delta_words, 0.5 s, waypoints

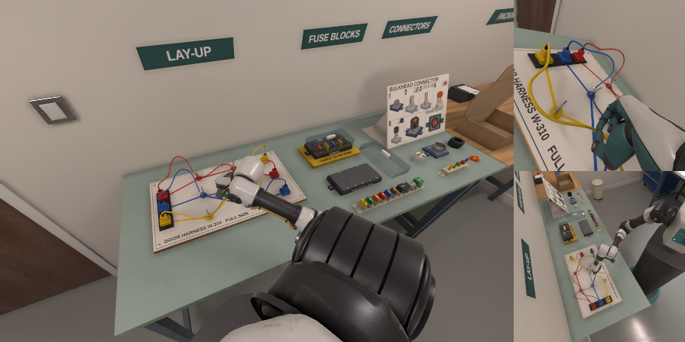R -112 623 472, -2 100 -2, -74 0 67, 0, tips 18 38 107, 19 51 109, 6 44 68, -10 40 59, -21 40 54. Base. Head -52 45. Camera 680, 0 72 70, 100 0 0

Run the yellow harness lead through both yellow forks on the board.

R left 45 up 21 near 35 ccw 2t501508496i501493495m500501495r500501498l500501497 B500500500 E501500
